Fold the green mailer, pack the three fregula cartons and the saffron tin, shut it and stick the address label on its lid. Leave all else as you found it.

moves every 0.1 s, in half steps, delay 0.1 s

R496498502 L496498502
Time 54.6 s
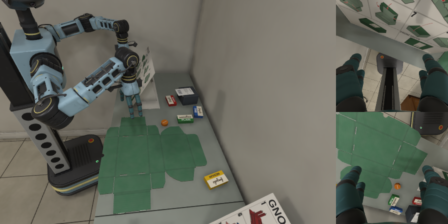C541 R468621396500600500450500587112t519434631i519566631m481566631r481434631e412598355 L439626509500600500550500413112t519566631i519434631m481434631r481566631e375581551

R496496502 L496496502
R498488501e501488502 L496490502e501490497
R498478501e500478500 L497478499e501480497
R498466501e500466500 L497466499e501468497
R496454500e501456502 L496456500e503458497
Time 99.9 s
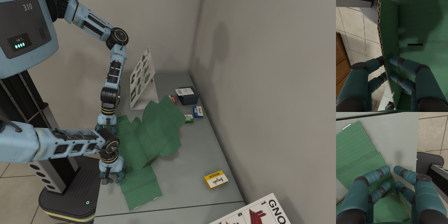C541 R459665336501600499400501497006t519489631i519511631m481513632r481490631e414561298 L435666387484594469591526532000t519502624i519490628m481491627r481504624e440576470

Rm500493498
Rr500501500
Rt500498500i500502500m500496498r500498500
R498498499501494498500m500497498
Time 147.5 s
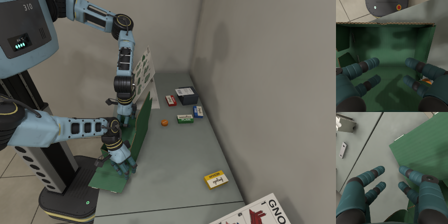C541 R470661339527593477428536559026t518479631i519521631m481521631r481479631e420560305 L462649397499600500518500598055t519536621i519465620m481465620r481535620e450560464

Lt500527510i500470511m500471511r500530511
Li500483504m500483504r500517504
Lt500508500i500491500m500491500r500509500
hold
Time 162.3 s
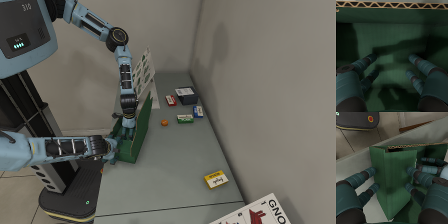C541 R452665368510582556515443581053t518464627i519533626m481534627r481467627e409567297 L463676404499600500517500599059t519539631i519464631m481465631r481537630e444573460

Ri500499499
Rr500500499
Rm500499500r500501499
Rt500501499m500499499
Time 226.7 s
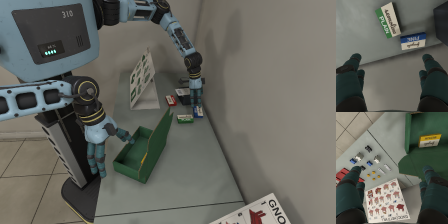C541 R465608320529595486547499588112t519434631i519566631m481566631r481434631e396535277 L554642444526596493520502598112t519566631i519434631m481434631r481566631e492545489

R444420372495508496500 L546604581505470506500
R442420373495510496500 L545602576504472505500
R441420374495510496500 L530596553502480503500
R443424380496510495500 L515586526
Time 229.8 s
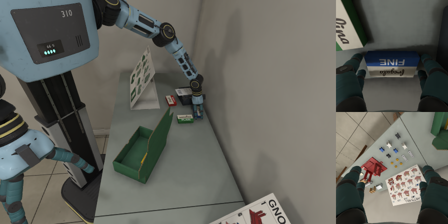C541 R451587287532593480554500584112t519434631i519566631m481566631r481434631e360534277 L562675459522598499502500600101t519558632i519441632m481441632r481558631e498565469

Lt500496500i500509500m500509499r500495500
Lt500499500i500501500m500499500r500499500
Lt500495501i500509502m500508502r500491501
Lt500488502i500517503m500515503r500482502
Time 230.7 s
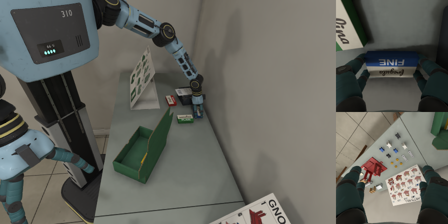C541 R451587287532593480554500584112t519434631i519566631m481566631r481434631e360534277 L562674459522598499502500600090t519552631i519446631m481446632r481552631e499565469

L498432501
L489410498e499424556
L450416490
L403436478500500500500
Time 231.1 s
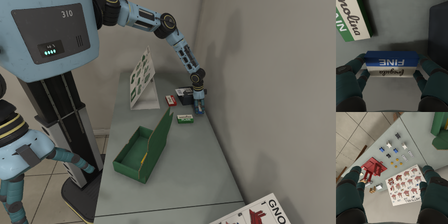C541 R451588287532593480554500584112t519434631i519566631m481566631r481434631e360534277 L561662459523597500502500600090t519552631i519446631m481446632r481552631e498553479

L370452467
L359460458
L362464449
L368468437498502501500
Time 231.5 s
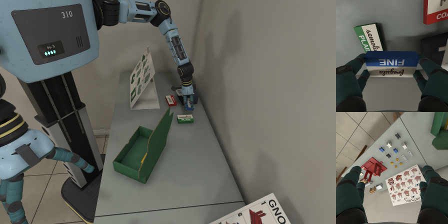C541 R451587287532593480554500584112t519434631i519566631m481566631r481434631e360534277 L538654453523597500502499600090t519552631i519446631m481446632r481552631e489546492

L376474421
L384478409
L390482400498504501500
L392484396498508501500
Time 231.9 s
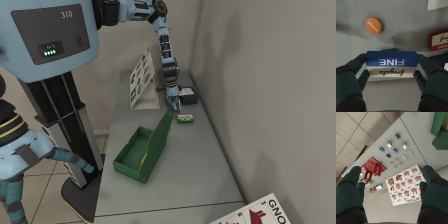C541 R451587287532593480554500584112t519434631i519566631m481566631r481434631e360534277 L517650438523597500503500600090t519552631i519446631m481446632r481552631e488546493

L394484395498512501500e545520446
L397484392500514500500
L401486392500518500500
R498500501 L405490386500520500500
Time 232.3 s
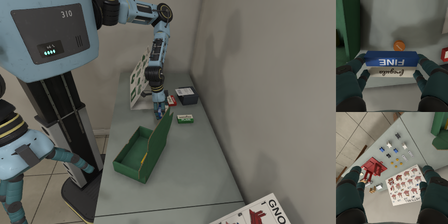C541 R451587287532593480554500584112t519434631i519566631m481566631r481434631e360534277 L500648419523597498511499599090t519552631i519446631m481446632r481552631e497550482

L413494380498520501500
L422498376498522501500e543546370
L430502370498522501500e533542360
L436504368498524501500e519540358
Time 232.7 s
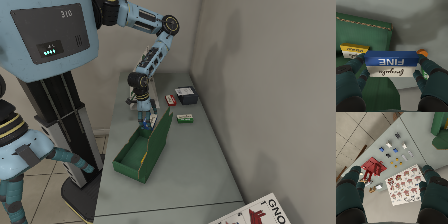C541 R451588287532593480554500584112t519434631i519566631m481566631r481434631e360534277 L486648397522597495524499597090t519552631i519446631m481446632r481552631e504559460

L439504366498524501500e504538359
L445504374498522501500e491534372
L461502412498516501500e488522411
L478500457
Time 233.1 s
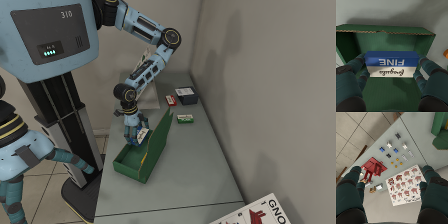C541 R451588287532593480554500584112t519434631i519566631m481566631r481434631e360534277 L476649375521597493536499593090t519552631i519446631m481446632r481552631e504565437

hold
hold
hold
hold
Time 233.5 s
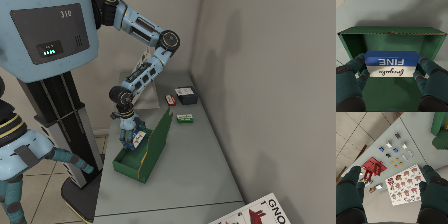C541 R451588287532593480554500584112t519434631i519566631m481566631r481434631e360534277 L475649373521598492537500593090t519552631i519446631m481446632r481552631e504565436

hold
L501500504
L502502506
hold
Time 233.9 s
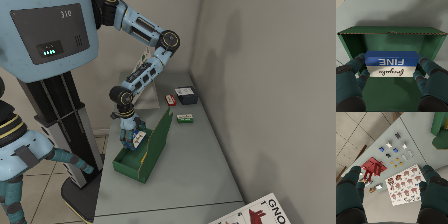C541 R451588287532593480554500584112t519434631i519566631m481566631r481434631e360534277 L475649373521598492537500593090t519552631i519446631m481446632r481552631e504565436

L501500504
hold
hold
L498540501
L498582501
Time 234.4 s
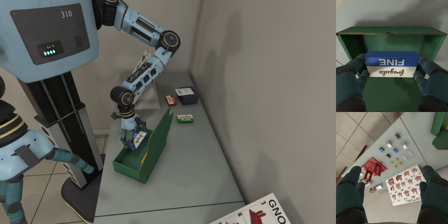C541 R451588287532593480554500584112t519434631i519566631m481566631r481434631e360534277 L476649374521597492537500593090t519552631i519446631m481446632r481552631e503566436

L500612503
L500614503e468552477
L498592504
L498564504t500490501i500517501m500516501r500484501
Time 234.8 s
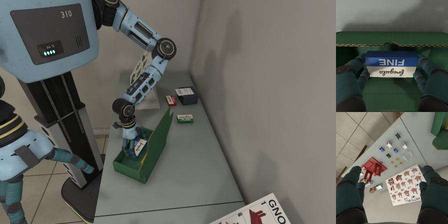C541 R451588287532593480554500584112t519434631i519566631m481566631r481434631e360534277 L476668374521598492537499593090t519552631i519446631m481446632r481552631e498575433

L500534503t500497501i500506501m500505501r500495501
Lt500501500i500499500m500499500r500501500
Lt500503500i500497500m500497500r500503500
Lt500505500i500495500m500495500r500505500
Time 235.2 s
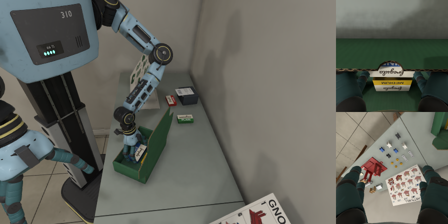C541 R451588287532593480554500584112t519434631i519566631m481566631r481434631e360534277 L476674374521598492537500593093t519554631i519445631m481445632r481554631e497577432

Lt500512500i500489500m500489500r500514500
Lt500512500r500512500
Lt500507500i500494500r500508500
hold
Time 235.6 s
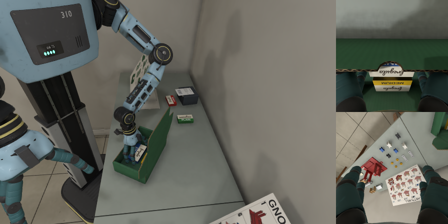C541 R451588287532593480554500584112t519434631i519566631m481566631r481434631e360534277 L476674374521597492537500593112t519566631i519435631m481435632r481566631e497577432

hold
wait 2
L498480501
L498458501
L500434503
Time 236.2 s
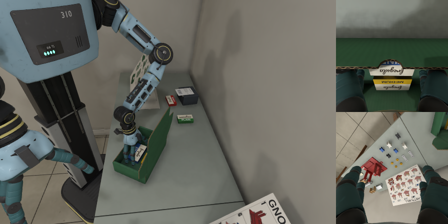C541 R451588287532593480554500584112t519434631i519566631m481566631r481434631e360534277 L476671374521597492537500593112t519566631i519434631m481433632r481566631e498575433

L500420503
L500412503e526456511
L503410510500498500500
L522422549501488502500
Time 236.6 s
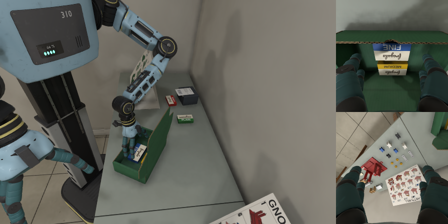C541 R451588287532593480554500584112t519434631i519566631m481566631r481434631e360534277 L476657374521597491537501593112t519566631i519434631m481433632r481566631e502568436

L544438592501478502500
L561450624502472503500
L568458637502470503500e500440647
L570470640501470504500e483436648
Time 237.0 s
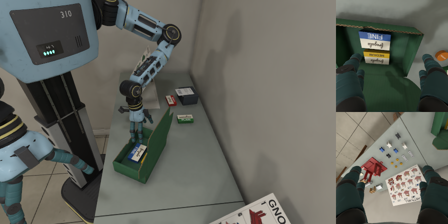C541 R451588287532593480554500584112t519434631i519566631m481566631r481434631e360534277 L485647392520598494524501597112t519566631i519434631m481433632r481566631e505559457

L574482639501470504500
L579500636502472503500
L582516633502472503500
L584526632502474503500
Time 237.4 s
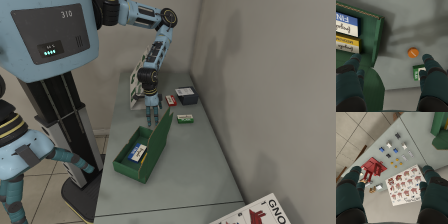C541 R451588287532593480554500584112t519434631i519566631m481566631r481434631e360534277 L499646415518598498507501600112t519566631i519434631m481433632r481566631e497550480

L584530632501476504500
L578532634501476504500
L569532638500478503500
L554530645501478502500
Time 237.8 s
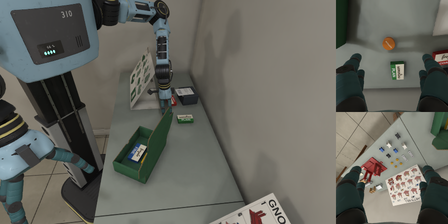C541 R451588287532593480554500584112t519434631i519566631m481566631r481434631e360534277 L513652439515599500492501600112t519566631i519434631m481433632r481566631e488546493

L539528648501480502500
L527528652501482502500
L516528655501484502500
L512526656501484502500
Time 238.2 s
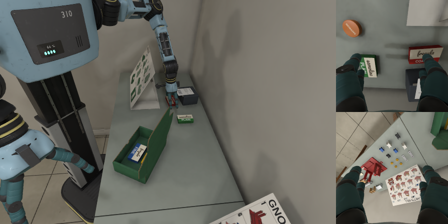C541 R451587287532593480554500584112t519434631i519566631m481566631r481434631e360534277 L519657465513599502481501598112t519566631i519434631m481433632r481566631e480542500

L510528647501486502500
L507544602501490502500
L504558552
L501548514
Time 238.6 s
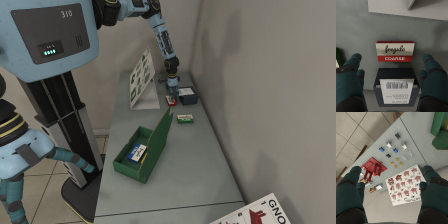C541 R451587287532593480554500584112t519434631i519566631m481566631r481434631e360534277 L521665485512599503475500597112t519566631i519434631m481433632r481566631e480543499

L498526501
hold
hold
hold
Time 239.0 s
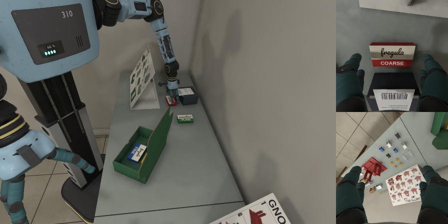C541 R451588287532593480554500584112t519434631i519566631m481566631r481434631e360534277 L521668485512599503474500597112t519566631i519434631m481433632r481566631e482545498

hold
hold
hold
L498498497
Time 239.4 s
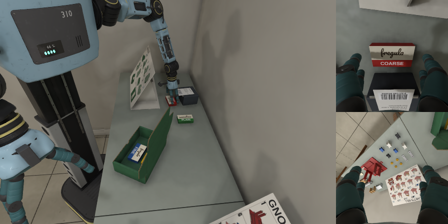C541 R451588287532593480554500584112t519434631i519566631m481566631r481434631e360534277 L521668485512599503474500597112t519566631i519434631m481433632r481566631e482545498

hold
hold
hold
hold
L491506502
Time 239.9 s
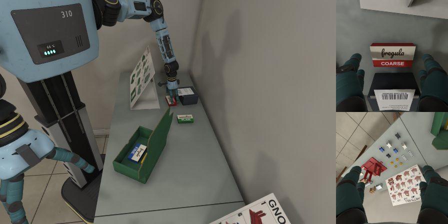C541 R451587287532593480554500584112t519434631i519566631m481566631r481434631e360534277 L520668485512599503474500597112t519566631i519434631m481433632r481566631e482545498

L486514501
L486522501
L490526500
L496528501
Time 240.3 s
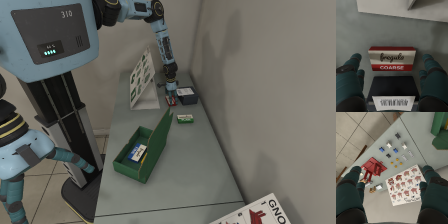C541 R451587287532593480554500584112t519434631i519566631m481566631r481434631e360534277 L519671485512599503475500597112t519566631i519434631m481433632r481566631e483547496

L497526500
L498518501
hold
hold
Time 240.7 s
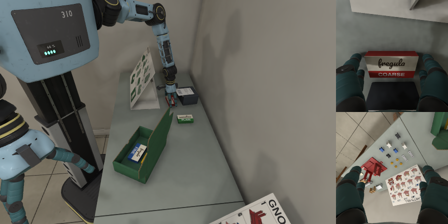C541 R451588287532593480554500584112t519434631i519566631m481566631r481434631e360534277 L519675485512599503474500597112t519566631i519434631m481433632r481566631e485549494

Lt500494500i500506500m500506500r500494500
Lt500488500i500512500m500513500r500488500
hold
Lt500490499i500510499m500509499r500490499
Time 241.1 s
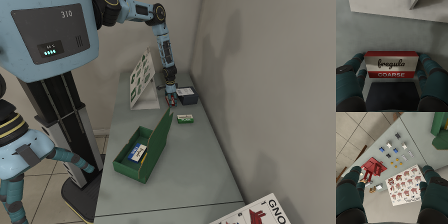C541 R451587287532593480554500584112t519434631i519566631m481566631r481434631e360534277 L519675485512599503474500597097t519556632i519443632m481443632r481557632e485549494

Lt500497499i500509499m500509499r500491499
Lt500501500i500500499m500499500r500501500
L497498500t500495502i500508502m500507502r500494502
Lt500488502i500516503m500514503r500484503
Lt500484501i500522502m500522501r500477501
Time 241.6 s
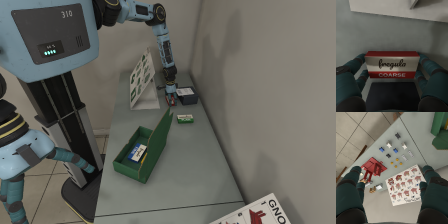C541 R451587287532593480554500584112t519434631i519566631m481566631r481434631e360534277 L519675485512599503475500597092t519554631i519446631m481446632r481554631e485549494

Li500522502m500521501r500478501
Li500522501r500479501
Lm500521501r500480501
Li500523501
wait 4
L497498502
hold
hold
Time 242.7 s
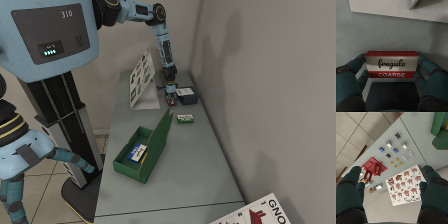C541 R451588287532593480554500584112t519434631i519566631m481566631r481434631e360534277 L519675485512599503475500597090t519552631i519446631m481447632r481552632e485549494

hold
L497484500
L496464495
L492432476
L490412450500504500500
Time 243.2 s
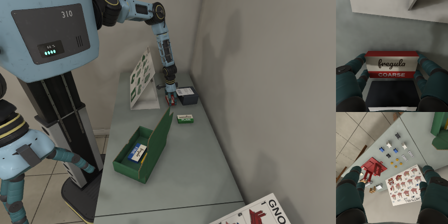C541 R451588287532593480554500584112t519434631i519566631m481566631r481434631e360534277 L518671485512599503474500597090t519552631i519446631m481447632r481552632e482546497

L494420412500506500500
L503444380500510500500
L507466360500512500500
L504476352500514500500
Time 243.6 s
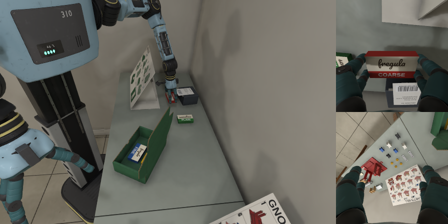C541 R451587287532593480554500584112t519434631i519566631m481566631r481434631e360534277 L518659469512599503478499598090t519552631i519446631m481447632r481552632e481543499

L484476355500518500500
L458474361497522500500
L434472369497526500500
L418472377497526500500
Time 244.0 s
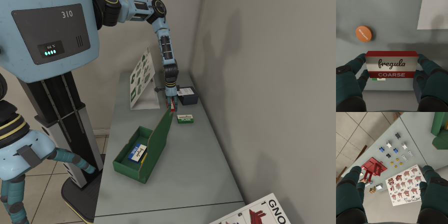C541 R451588287532593480554500584112t519434631i519566631m481566631r481434631e360534277 L515655444512599502489499599090t519552631i519446631m481447632r481552632e487547493

L413472380500528500500
L411474382500528500500
L418476377500528500500e550536427
L425480374498528501500e553540408
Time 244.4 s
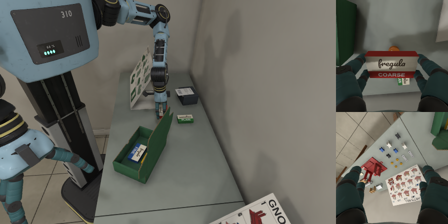C541 R451587287532593480554500584112t519434631i519566631m481566631r481434631e360534277 L500651423512599500506499600090t519552631i519446631m481447632r481552632e494553484

L440486367498528501500e553542388
L453492360498526501500
L463496358500524500500
L468498354500522500500
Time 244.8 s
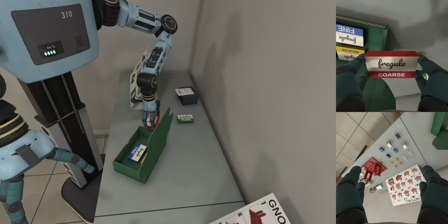C541 R451588287532593480554500584112t519434631i519566631m481566631r481434631e360534277 L490649399512599498522499597090t519552631i519446631m481447632r481552632e503561463

L472500353497522500500
L474500362497522500500
L481498404
L490498453497508500500
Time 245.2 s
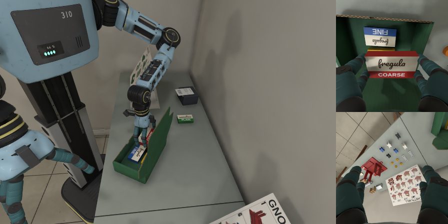C541 R451588287532593480554500584112t519434631i519566631m481566631r481434631e360534277 L485649373511599497535499594090t519552631i519446631m481447632r481552632e504567441

L496498488e501496484
hold
hold
hold
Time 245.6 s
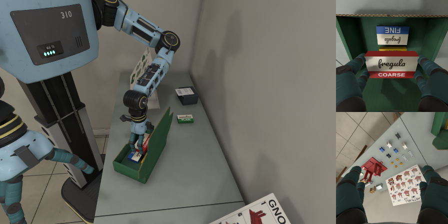C541 R451588287532593480554500584112t519434631i519566631m481566631r481434631e360534277 L484649370512599496537500593090t519552631i519446631m481447632r481552632e504566439

hold
hold
L501500504
hold
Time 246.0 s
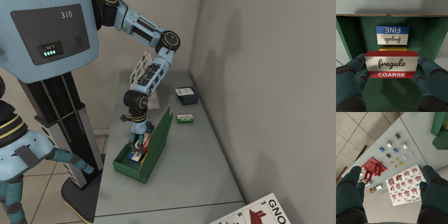C541 R451588287532593480554500584112t519434631i519566631m481566631r481434631e360534277 L484649370511599495537500593090t519552631i519446631m481447632r481552632e504566439

hold
hold
hold
L521526494
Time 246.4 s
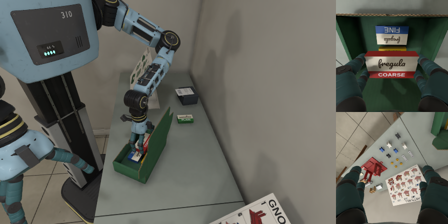C541 R451588287532593480554500584112t519434631i519566631m481566631r481434631e360534277 L485649370511599495537500593090t519552631i519446631m481447632r481552632e504566439

L536556488
L536582488
L521590494
L509578498
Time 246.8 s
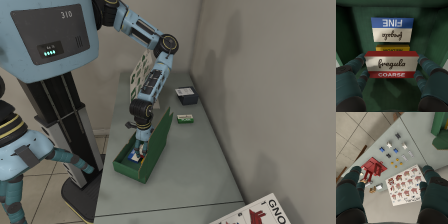C541 R451588287532593480554500584112t519434631i519566631m481566631r481434631e360534277 L490661368511599496537500593090t519552631i519446631m481447632r481552632e501571436

L501558502t500490501i500517501m500516501r500485501
L498532504t500497501i500506501m500505501r500495501
L498514504t500501500i500499500m500499500r500501500
Lt500503500i500497500m500497500r500503500
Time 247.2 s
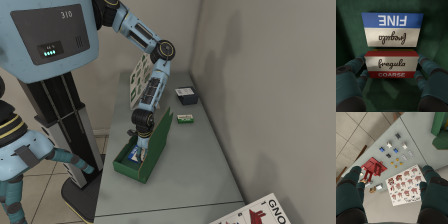C541 R451588287532593480554500584112t519434631i519566631m481566631r481434631e360534277 L490669368511599496537500593092t519553631i519445631m481446632r481554632e499575434

Lt500505500i500495500m500495500r500505500
Lt500512500i500488500m500489500r500512500
Lt500511500i500490500
Li500494500
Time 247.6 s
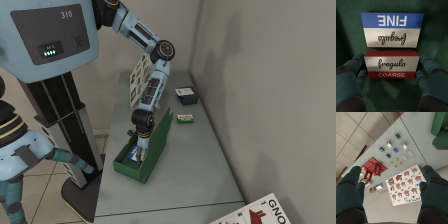C541 R451588287532593480554500584112t519434631i519566631m481566631r481434631e360534277 L490669368511599495537500593112t519564631i519436631m481436632r481564632e499575434

Lt500502500m500498499r500502499
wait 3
L500480503
L497460502
L489444506e517472510
